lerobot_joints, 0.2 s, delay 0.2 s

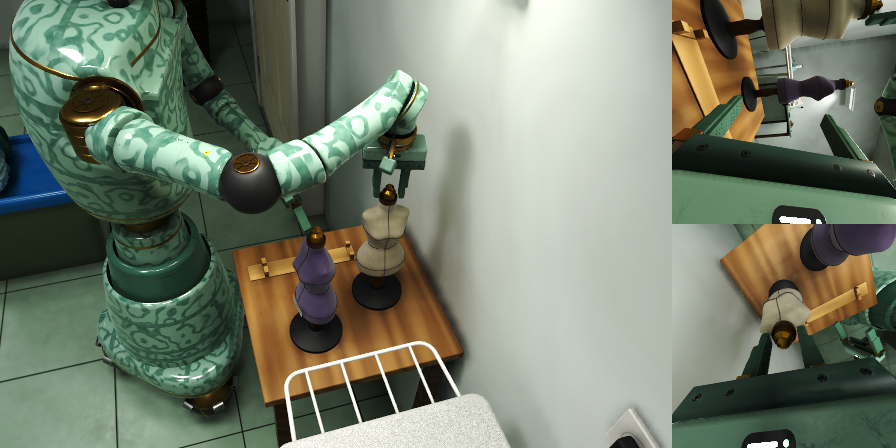R joints 101 36 -85 76 132 -121 -6, 577 -244 321, 0 -1 -100, -100 4 0, 37. L joints 19 15 -55 93 -71 19 -31, 396 -117 128, 35 -94 -2, -32 -14 94, 110. Torso joints 314. Base. Camera 428 -1039 1093, 4 68 -74, 100 -3 3
{"right_j1.pos": 101.3, "right_j2.pos": 36.1, "right_j3.pos": -84.8, "right_j4.pos": 75.9, "right_j5.pos": 132.0, "right_j6.pos": -121.2, "right_j7.pos": -6.1, "right_grip.pos": 33, "left_j1.pos": 19.1, "left_j2.pos": 15.5, "left_j3.pos": -54.8, "left_j4.pos": 93.2, "left_j5.pos": -71.1, "left_j6.pos": 18.9, "left_j7.pos": -31.2, "left_grip.pos": 100, "t1.pos": 314.2, "forward.pos": 0.0, "left.pos": 0.0, "turn_left.pos": 0.0}

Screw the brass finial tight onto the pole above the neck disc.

{"right_j1.pos": 94.5, "right_j2.pos": 34.9, "right_j3.pos": -72.9, "right_j4.pos": 75.7, "right_j5.pos": 130.8, "right_j6.pos": -131.2, "right_j7.pos": -56.3, "right_grip.pos": 33, "left_j1.pos": 19.0, "left_j2.pos": 15.5, "left_j3.pos": -54.8, "left_j4.pos": 93.2, "left_j5.pos": -71.1, "left_j6.pos": 19.0, "left_j7.pos": -31.4, "left_grip.pos": 100, "t1.pos": 314.2, "forward.pos": -0.1, "left.pos": 0.0, "turn_left.pos": 0.0}
